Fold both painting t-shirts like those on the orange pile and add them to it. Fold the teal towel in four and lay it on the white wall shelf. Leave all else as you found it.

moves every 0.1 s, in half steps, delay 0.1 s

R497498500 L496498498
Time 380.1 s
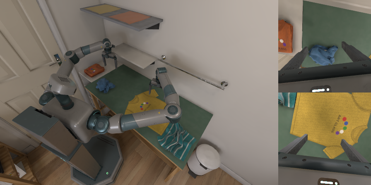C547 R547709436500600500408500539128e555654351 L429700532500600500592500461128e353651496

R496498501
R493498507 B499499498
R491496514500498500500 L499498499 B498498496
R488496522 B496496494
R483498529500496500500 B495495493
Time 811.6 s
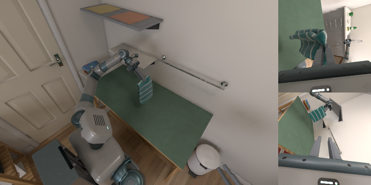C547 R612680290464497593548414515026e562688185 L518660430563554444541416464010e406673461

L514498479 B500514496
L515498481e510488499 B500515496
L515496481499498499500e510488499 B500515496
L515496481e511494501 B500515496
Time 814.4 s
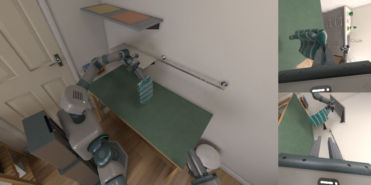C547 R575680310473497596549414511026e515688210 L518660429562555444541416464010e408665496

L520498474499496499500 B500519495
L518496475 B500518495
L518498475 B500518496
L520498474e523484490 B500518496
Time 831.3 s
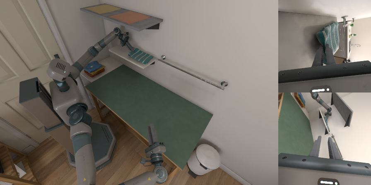C547 R524680347487497599550414504026e451688256 L490663550564553444540415465010e379670557

L465502529
L465502529
L466502528
L465502529
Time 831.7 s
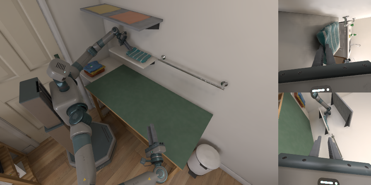C547 R524680347487497599550414504026e451688256 L484664555564553444540415465010e375670558

L465500529
L465500529
L466500525
L475500517
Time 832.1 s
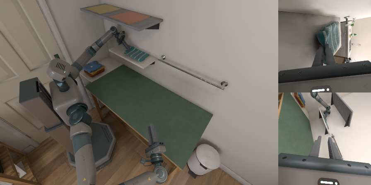C547 R524680347487497599550414504026e451688256 L478665560564553444540415465010e372670559

hold
L494498503
hold
hold
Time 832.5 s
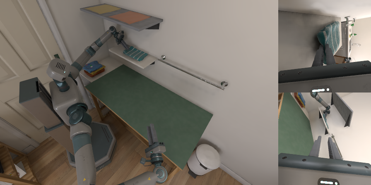C547 R524680347487497599550414504026e451688256 L477665561564553444540415465010e371670559

hold
hold
L497500500
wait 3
L497498500500500500510
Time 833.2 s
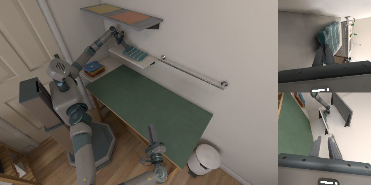C547 R524680347487497599550414504026e451688256 L477665561564553444540415465010e371671560

hold
hold
L497496500500500500508
L499492499
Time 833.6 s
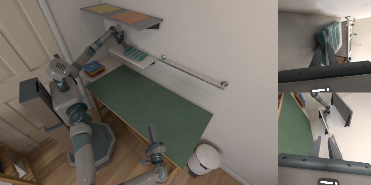C547 R524680347487497599550414504026e451688256 L477665561564553444540415465028e371670559

L499490496
L499492496
L499494499
L493496504
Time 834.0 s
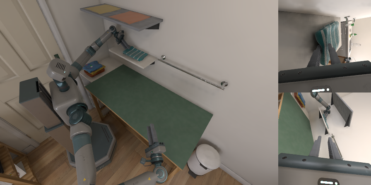C547 R524680347487497599550414504026e451688256 L477664561564553444540415465028e372670559

L485496511500500500503
L478498517
L473498521
L470498524
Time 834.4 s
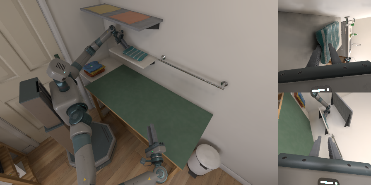C547 R524680347487497599550414504026e451688256 L475663563564553444540415465031e370670560

L469496525e484492501
L467492527
L465488529500500500503
L462482529
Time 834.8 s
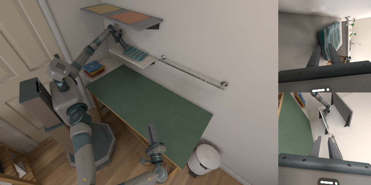C547 R524680347487497599550414504026e451688256 L470662568564553444540415465034e368668560

L463480528
L475482520
hold
L496496501
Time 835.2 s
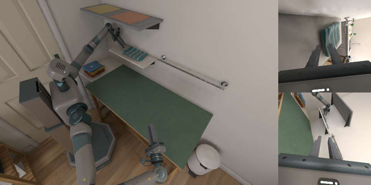C547 R524680347487497599550414504026e451688256 L465660572564553444540415465034e367666560

hold
hold
R497498500500500500507 L480492478500500500505
R497498500500500500514 L464484457501500501509
L449478441
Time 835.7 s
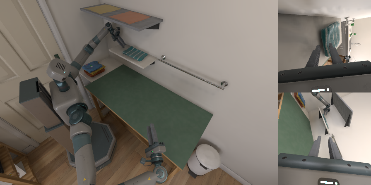C547 R524680347487497599550414504040e451688256 L464659570564553444540415465043e363667561

R497496500500500500508 L447474435503500500505
R497498500 L455482430501500501500
R499498501500500500507 L464490425503502503505
L470498422503502503500
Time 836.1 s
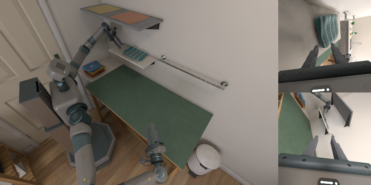C547 R524680347487497599551414504055e451688256 L456656559563555446542417464053e352669562

R497498500500500500507 L470498419504502504505
L470498419e457500501
R497498500500500500508 L472498418503500506511
L479510420505500509500
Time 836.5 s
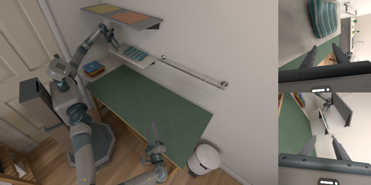C547 R524680347487497599551414504070e451688256 L452656545562558447543418462068e345669563

R499498499500500500507 L486522419509502513511
R499498499 L491530419512502513500
R497498500500500500507 L493532418512502513512
L493534418513500515500
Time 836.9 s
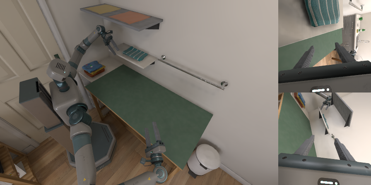C547 R524680347487497599551414504084e451688256 L450660531557565450549424457091e344668562

R497498500500500497508 L491534419513500515511
L491532419513500515500
R497498500500500500507 L493534420513502515505
L495542423515502519500
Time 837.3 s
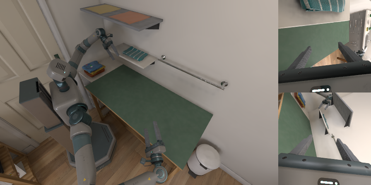C547 R524680347487497599550413504099e451688256 L449666516551574456555432451108e348666562

R499496501500500500507 L498552429516502521505e548476494
L499558433519500521500
R497498500500500500508 L500562435519500521505
L502564436520500522500
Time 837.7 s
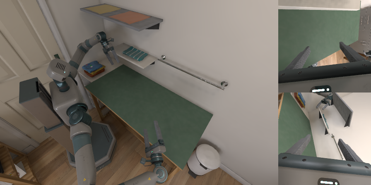C547 R524680347487497599550414504114e451688256 L449675504542584464563445445118e357662561

R497498500500500500507 L502562436519500524505
L502562436519500524500
R499498501500500500507 L499562436520500522505
L500560435520500522500
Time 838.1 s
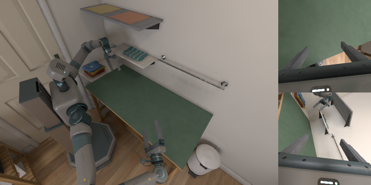C547 R524680347487497599550414504128e451688256 L450686493529592474570461440128e371658558

L500556441519500521500e587476468
L499538457512500513500
hold
L496504496501500501500
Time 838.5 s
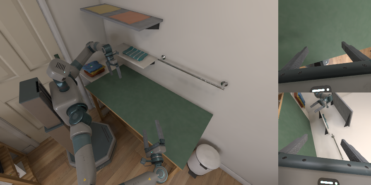C547 R524681346487496599551414504128e451688256 L450695483519597484573475436128e382655553

hold
R496496501
hold
hold
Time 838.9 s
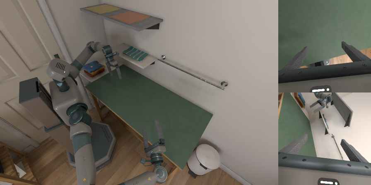C547 R524680347487497599551414504128e451688256 L450695483518597484573476436128e383655553

hold
hold
hold
hold
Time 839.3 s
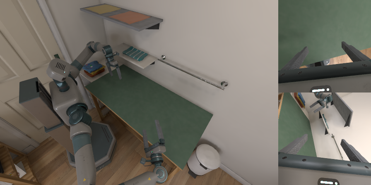C547 R524680347487497599551414504128e451688256 L450695483518597484573476436128e383655553

hold
hold
hold
hold
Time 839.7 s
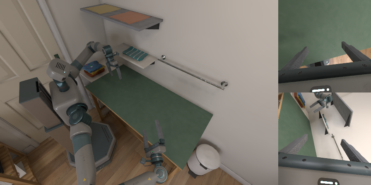C547 R524680347487496599551414504128e451688256 L450695483518597484573476436128e383655553

done
